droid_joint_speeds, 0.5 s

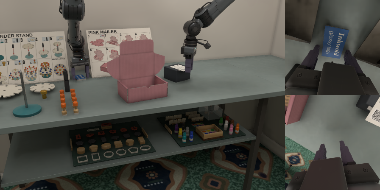R joints -24 63 -52 116 -17 -50 36, 85 -291 122, 0 0 -100, 77 -64 0, 40. L joints 15 4 -9 47 -12 -61 28, 454 226 18, 0 0 -100, 16 -99 0, 71. Torso joints 704. Base. Camera -1104 385 522, 87 -31 -38, -33 -94 1

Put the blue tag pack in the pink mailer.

[0.00, 0.00, 0.00, 0.00, 0.00, 0.00, 0.00, 0.57, 0.01, 0.00, 0.00, -0.03, 0.01, 0.02, -0.01, 0.47, 0.000, 0.000, 0.000, 0.000]
